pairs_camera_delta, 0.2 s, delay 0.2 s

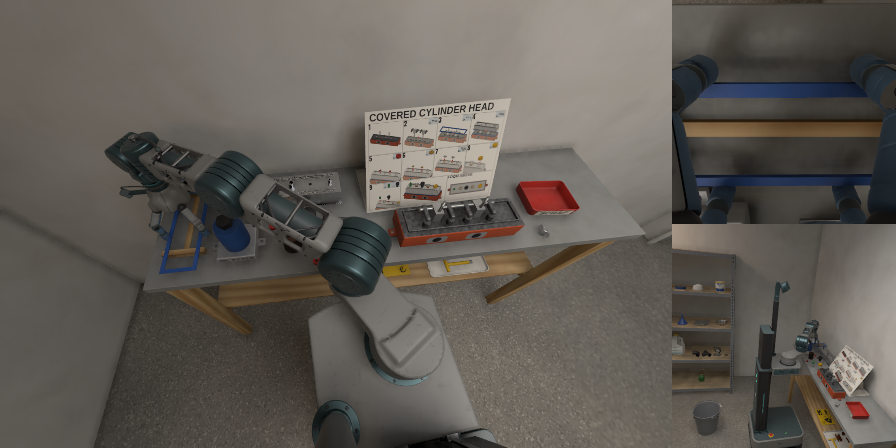R -454 -19 797, -1 53 85, 62 -66 42, 141, tips 0 -79 158, 80 0 158, 0 80 158, -80 0 157. Base. Head -10 58. Camera 696, 0 -53 -85

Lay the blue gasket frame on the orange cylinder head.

position x=+2 y=-23 z=-40 rotation rx=+0.0 ry=-0.5 rz=-0.9 grip=-15 thumb thumb_x=+0 thumb_y=+6 thumb_z=+1 index index_x=-6 index_y=+0 index_z=+1 middle middle_x=+0 middle_y=-7 middle_z=+1 ring ring_x=+9 ring_y=+0 ring_z=+2 | base forward=+0 left=+0 turn_left=+0.0
